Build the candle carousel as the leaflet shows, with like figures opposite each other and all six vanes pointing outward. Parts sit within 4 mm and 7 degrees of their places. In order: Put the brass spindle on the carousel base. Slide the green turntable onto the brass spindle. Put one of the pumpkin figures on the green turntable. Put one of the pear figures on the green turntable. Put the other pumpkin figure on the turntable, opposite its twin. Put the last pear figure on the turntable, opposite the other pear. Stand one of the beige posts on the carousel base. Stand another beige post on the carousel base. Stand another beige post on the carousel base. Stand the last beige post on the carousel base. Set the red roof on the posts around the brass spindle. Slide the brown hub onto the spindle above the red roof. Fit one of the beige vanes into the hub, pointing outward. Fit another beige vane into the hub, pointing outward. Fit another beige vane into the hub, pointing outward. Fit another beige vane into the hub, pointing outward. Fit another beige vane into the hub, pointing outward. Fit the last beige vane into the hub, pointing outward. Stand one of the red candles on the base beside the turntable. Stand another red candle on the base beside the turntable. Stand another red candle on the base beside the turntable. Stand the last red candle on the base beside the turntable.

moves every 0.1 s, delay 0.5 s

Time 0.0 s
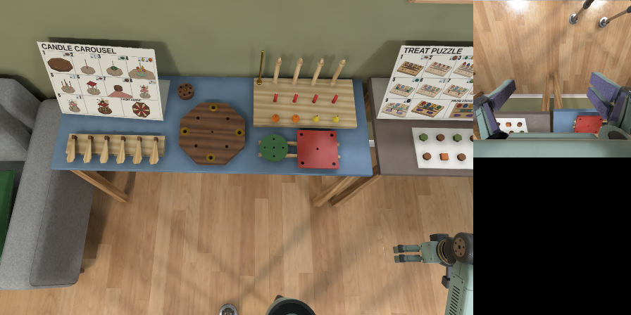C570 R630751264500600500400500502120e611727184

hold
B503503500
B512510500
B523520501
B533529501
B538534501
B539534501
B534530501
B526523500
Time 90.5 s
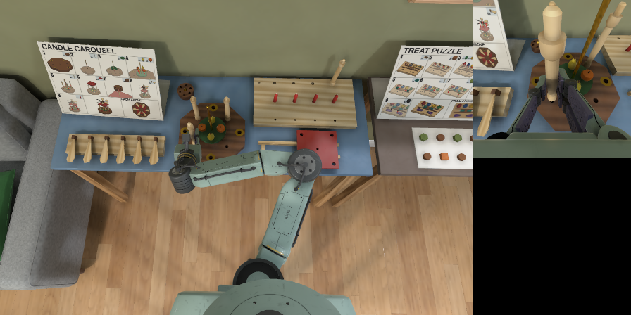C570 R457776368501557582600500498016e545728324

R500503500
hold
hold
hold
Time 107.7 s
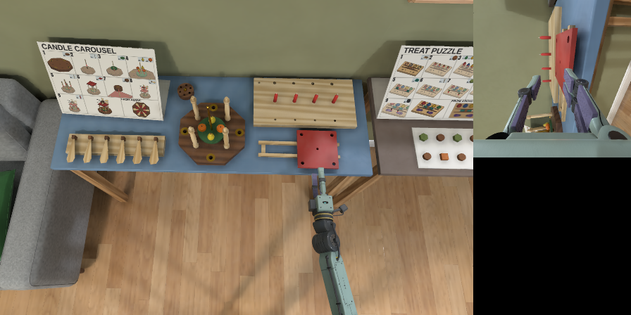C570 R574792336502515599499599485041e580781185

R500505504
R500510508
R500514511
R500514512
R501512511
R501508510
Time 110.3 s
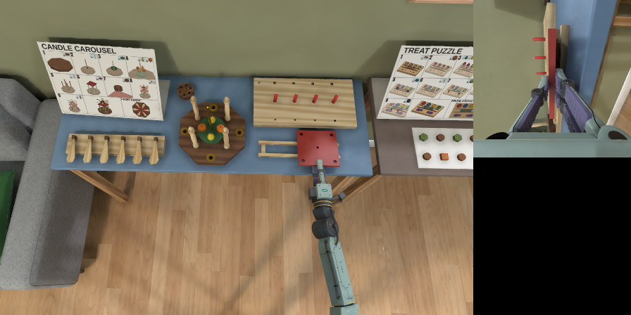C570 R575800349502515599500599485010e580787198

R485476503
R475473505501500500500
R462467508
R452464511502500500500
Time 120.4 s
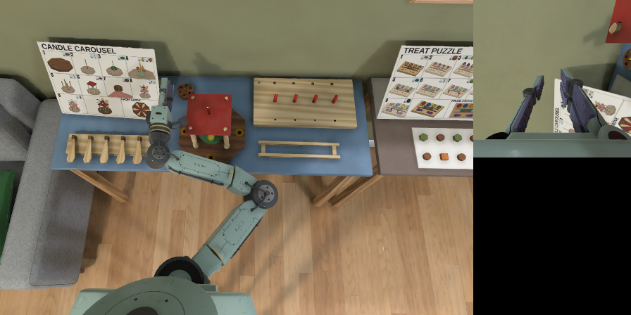C570 R437740397503500600500600500030e517772312

Re509461498
Re508459497
hold
Re504462496
Re503464496
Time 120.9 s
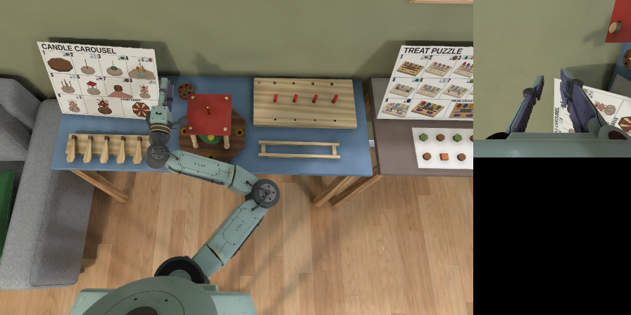C570 R437740397503499600500600501030e520763312

hold
hold
hold
hold
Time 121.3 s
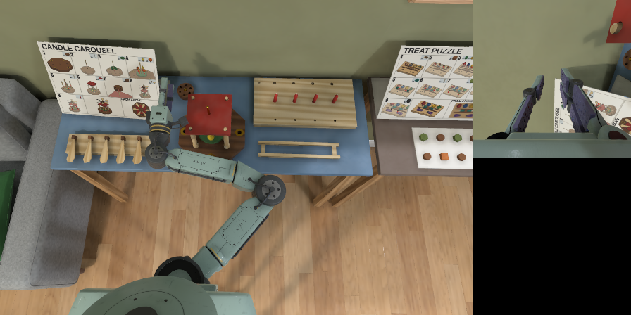C570 R437740397503500600500600500030e522749311

R503501508499500499500
R506502518497500497500
R510505531491500491500e497482500
R513507540485499484540e493466500
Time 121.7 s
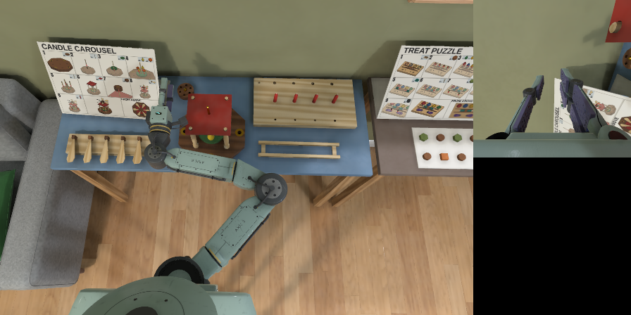C570 R437740397502500600500600500030e522744310

R515510540479497478540e491457498
R515513535475495475540
R514516529474492475540
R514518526474490476540e485481506
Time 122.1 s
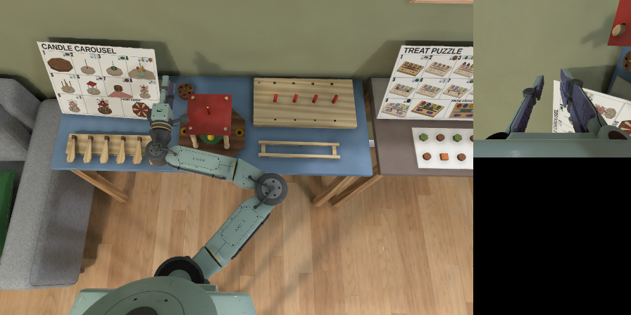C570 R439741402503503600503600497030e522741310

R514524523474488476540e483492511
R509530519474486478500
R504533514474483480500
R499535508475481481500
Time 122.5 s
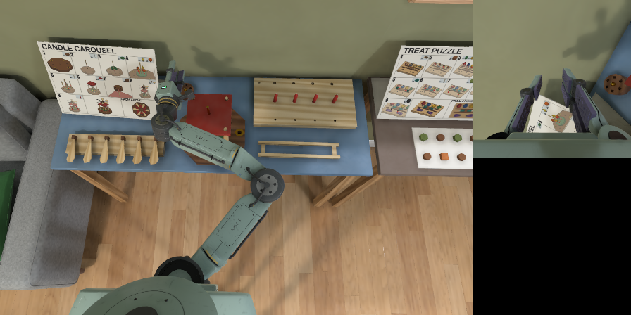C570 R444745418504531595535589470044e517724310

R497539504474479482500
R494539502474479483500
R492539501475477486500
R491540499476476488500
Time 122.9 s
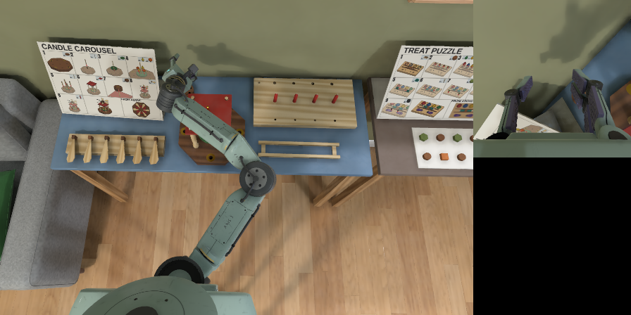C570 R449756428504562578567556452079e508721315

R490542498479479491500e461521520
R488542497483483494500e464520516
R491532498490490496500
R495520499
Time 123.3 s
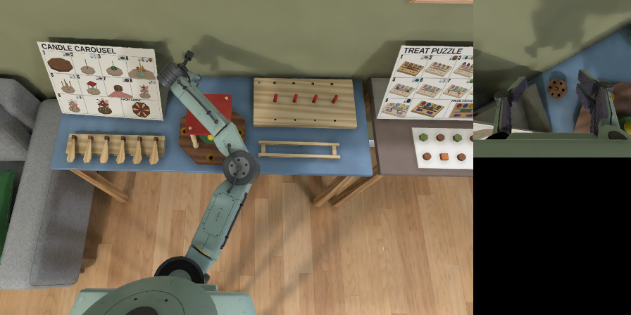C570 R448772430503586552591519462088e495728325

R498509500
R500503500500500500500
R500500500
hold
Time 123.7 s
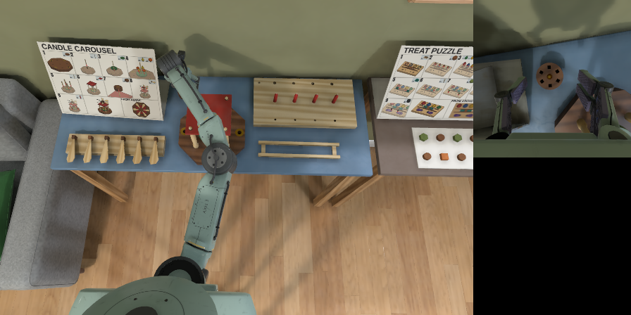C570 R443789429503596527599501487088e480736331

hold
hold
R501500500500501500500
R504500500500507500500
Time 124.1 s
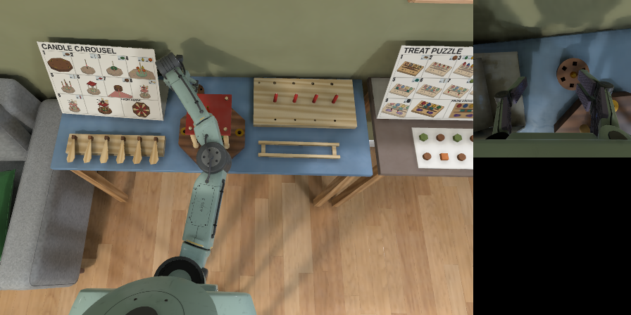C570 R442793428503597525599500488088e480737332

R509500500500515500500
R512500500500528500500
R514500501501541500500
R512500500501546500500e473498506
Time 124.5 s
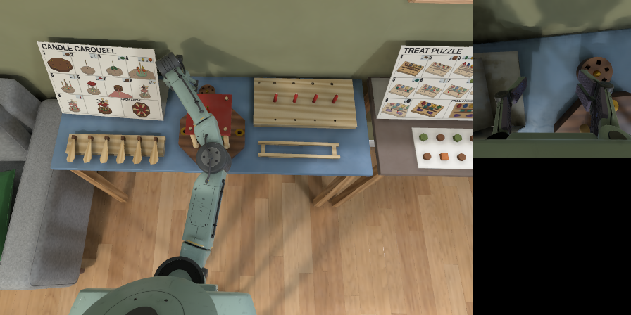C570 R442793428503597525599500488088e480737332

R513500500500544500500
R511499500500531500500
R509500499500516499500
R506500500500506499500
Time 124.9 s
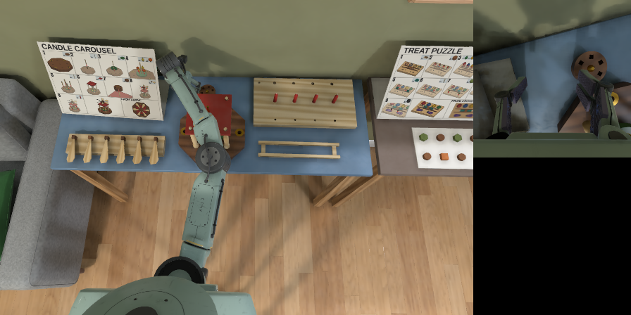C570 R446793429510597523591500459088e476738332

R502500500500502500500
R501500500500501500500
hold
hold
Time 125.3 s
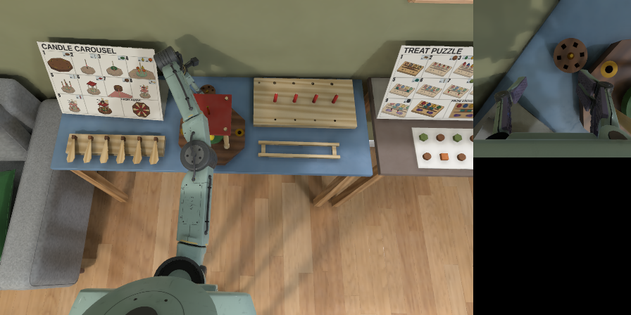C570 R451793429521597515557500418088e467738334

hold
R500493499
R501483498
R504466495
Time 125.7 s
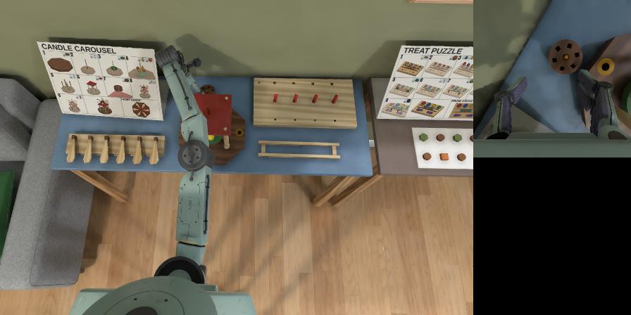C570 R452793429521597514554500416088e466738334

R505452493
R506441489
R504436486e500466491
R503434482
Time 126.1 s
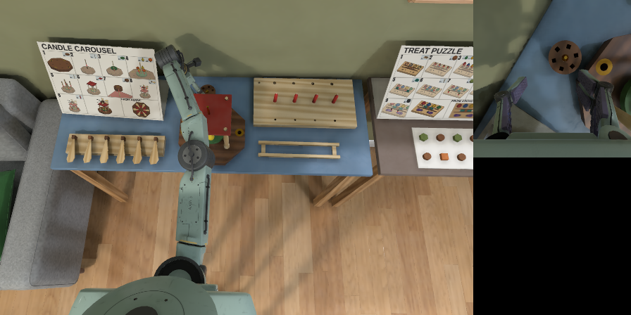C570 R452790428522597514554500416088e467737334

R499439478
R495450476
R490462476
R484478477e510482490
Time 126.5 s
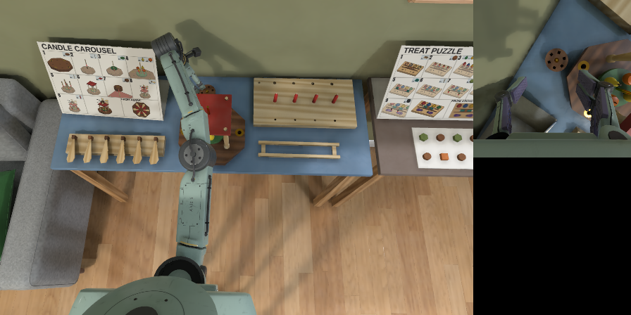C570 R455766424522597515555501416088e469725331

R479490478e509486492
R482500484
R486504490
R493504495
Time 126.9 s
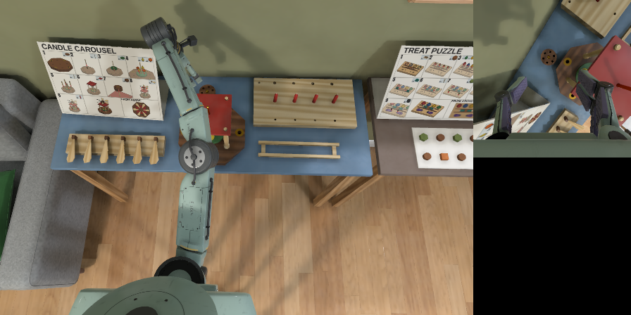C570 R453744415522597515555501416088e472714326

hold
hold
hold
B500498500
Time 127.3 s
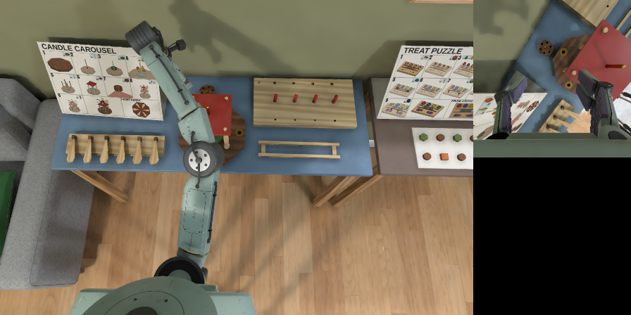C570 R446742407522596515554500416088e476710324

B502492500
B505484500
B508476500
B510470500
B511466500
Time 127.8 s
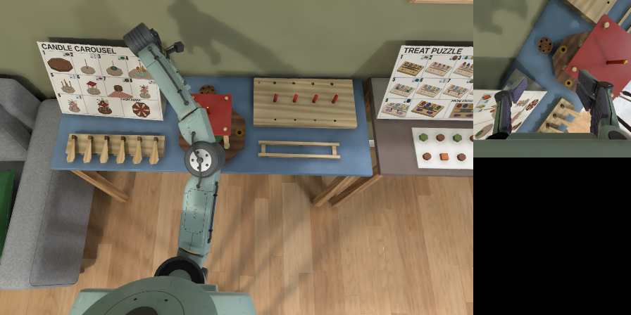C570 R445743407522597514554500416088e476710324

B512463501
B513460501
B513461500
B512464500
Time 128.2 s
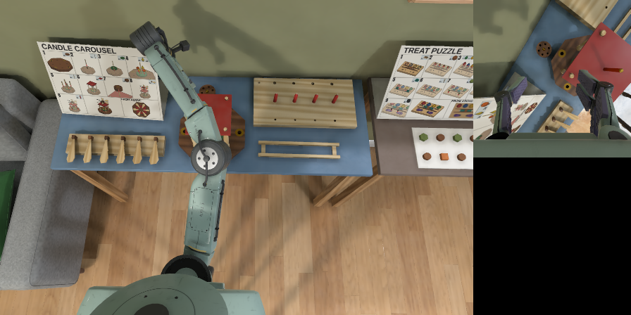C570 R453743409522597514554500416088e485710326

B510468500
B508473501
B506481500
B504489500
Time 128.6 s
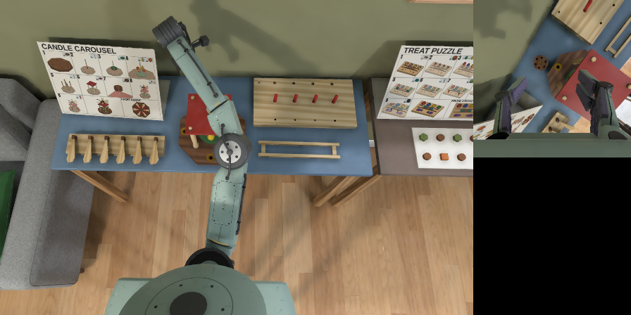C570 R469743414522597514555500416088e501710331

hold
R499500500
hold
hold
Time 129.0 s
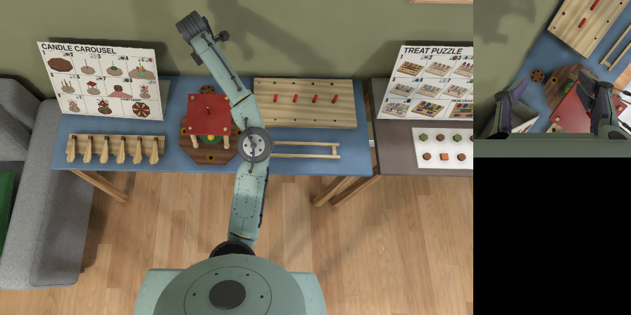C570 R481743418521597514555500416088e513710335

hold
R498506502500499500500
R496514504500497500500
R492527508500488500500
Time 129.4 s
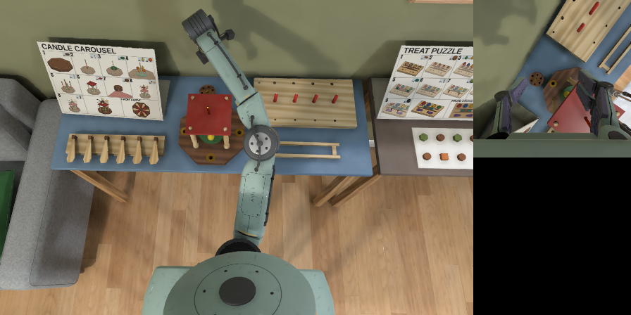C570 R483743418521597514555500416088e514710335

R490536512500477500500
R488541514500467500500e516518504
R487544514500461500500e518520504
R486545512500459501500e518524505
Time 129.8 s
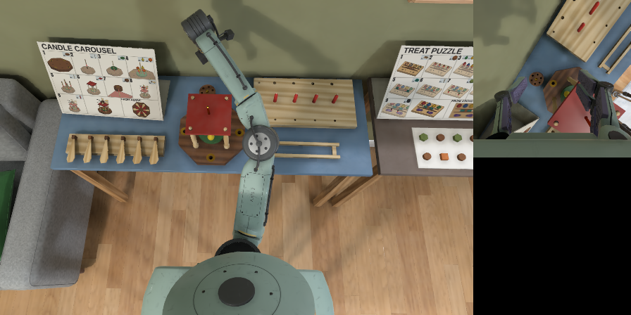C570 R482744419521597515555500417088e514711336

R486544510500459501500e517526504
R485545508500458500500e515528503
R485544504501460500500e514528503
R485541500500467501500e511526502
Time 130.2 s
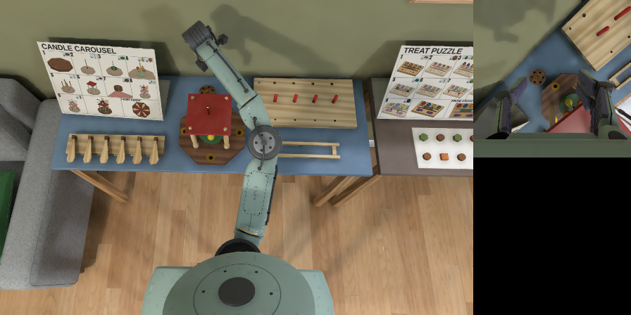C570 R478760424515597521582500442088e520719338

R487536498500477501500e507521502
R491525498500488501500
R495516498500495500500
R498507499
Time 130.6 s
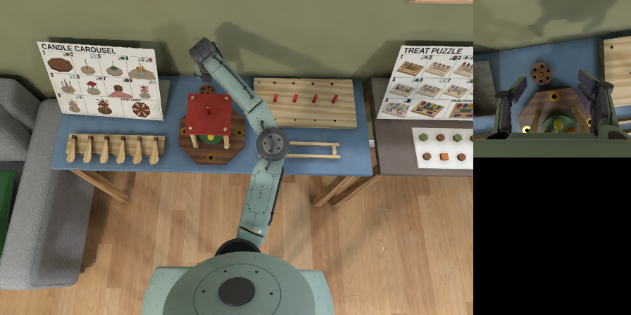C570 R472778428501597525600499499088e525730340

hold
hold
hold
hold
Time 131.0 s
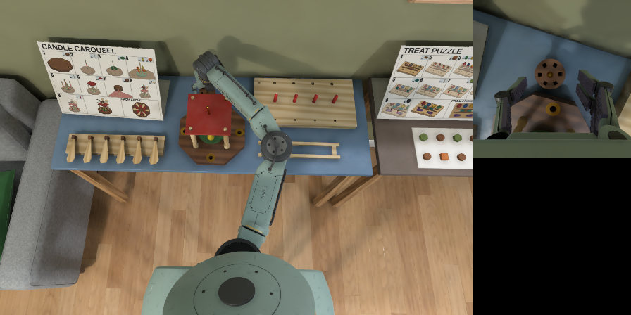C570 R467792427493597525596500528088e527737341

R499505501
R499511502
R498516504
R499517505
R499515504
R499512503
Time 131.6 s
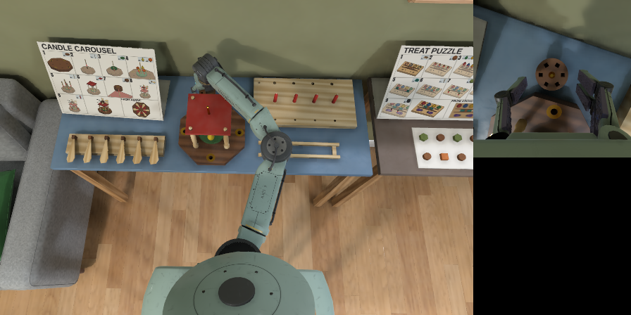C570 R466793427493597525596500528088e527738341

R499508502
R499505502
hold
hold
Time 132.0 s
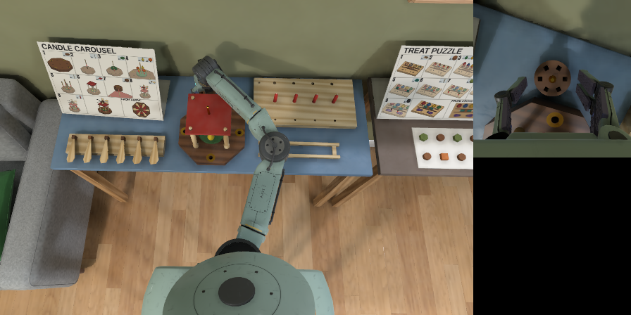C570 R466800428493597524596500528088e525742342

hold
R500499500500500500469
hold
R500499500
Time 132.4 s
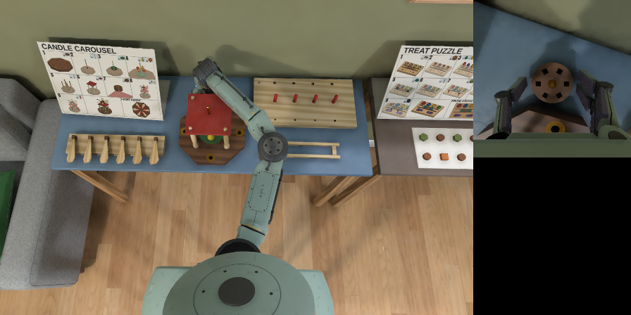C570 R465803429493597524596500528088e525743342

hold
hold
hold
R500495500
R500490499
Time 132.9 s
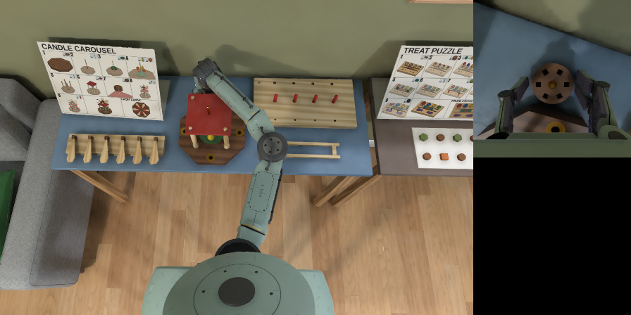C570 R465802429493597524596500528075e525743342

R501484499e501489498
R501478498e502487497
R502467497500501500500e502482496
R503455494500503500500e502477495
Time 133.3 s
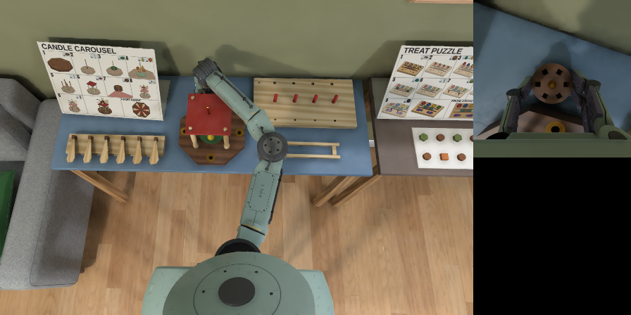C570 R465802429493597524596500528066e525743342

R505442491500506500500e502470493
R506435487500508500500e502466491
R507433480500509500500e505464488
R507436473499509500500
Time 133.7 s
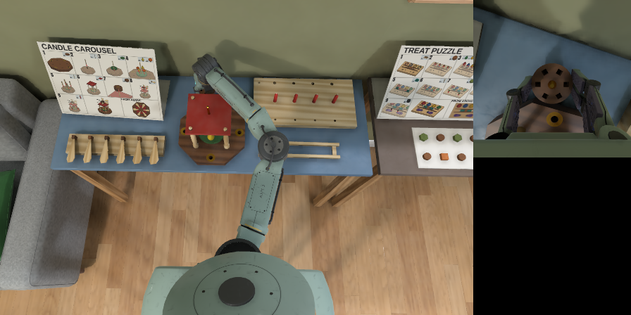C570 R466793428493597525596500528066e525738341

R506441464499509500500e513476485
R506445456499509500500
R506455449499509500500
R505464445499508500500e522477476
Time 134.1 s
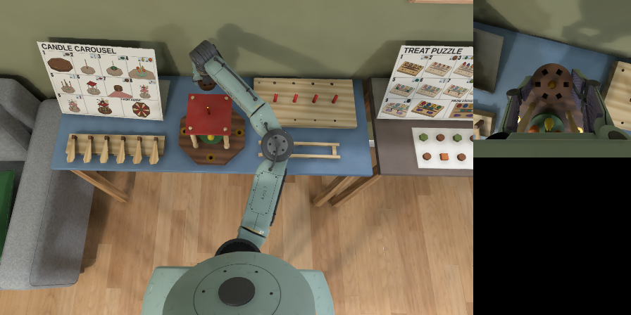C570 R468767423495596526598500517066e527724337

R503479447499506500500e522482477
R501491451e520489481
R500501466498501500500e514495488
R500504480e508499494
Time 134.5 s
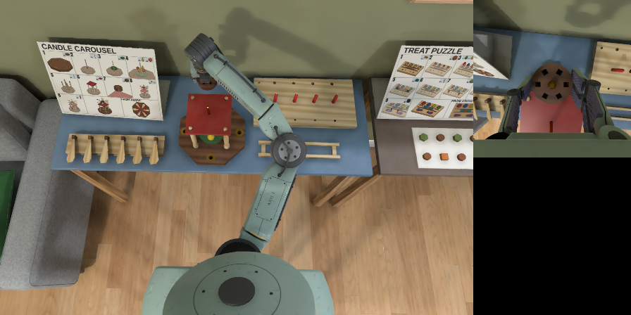C570 R471744405498596527600501504066e535713330

R500503490
R499502496
hold
hold
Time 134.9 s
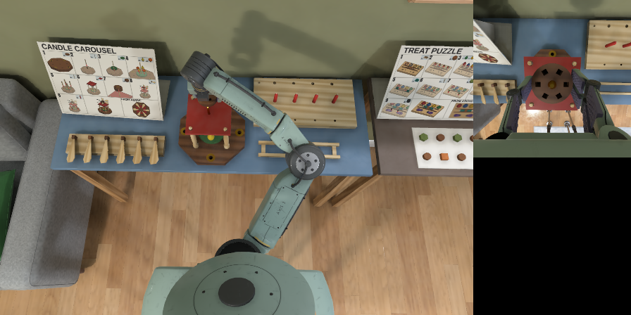C570 R472738386500596527600500499066e543708322

hold
R500505499
R500510499
R500511499
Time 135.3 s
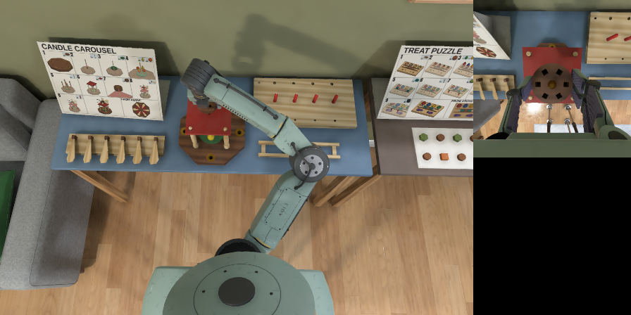C570 R472739383500597526600500499066e544708321

R500508500
R500506500
R500505500
R500503500
hold
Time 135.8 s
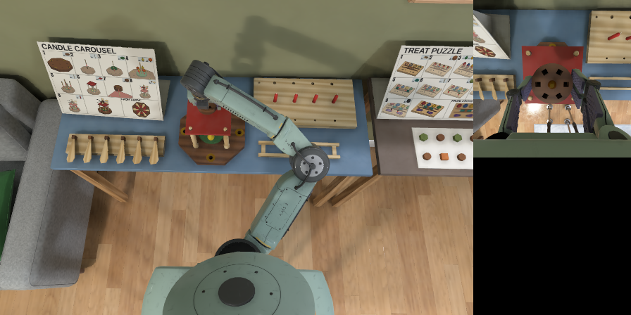C570 R472742383500597526600500499066e545710322

hold
R500505499
R500510499
R500510500
